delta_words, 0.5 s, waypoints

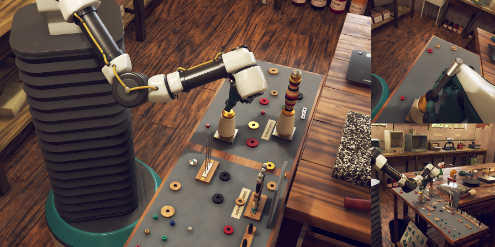R 145 903 1073, -30 94 12, 38 0 93, 11, tips 18 29 107, 18 64 108, 7 45 64, -10 42 57, -22 41 52. Base. Camera 1895, 1 67 74, 100 -1 0

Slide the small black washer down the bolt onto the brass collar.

R down 28 tipaway 0 open 4t500496501i500503500m500500500r500500500l500500500 B500500500
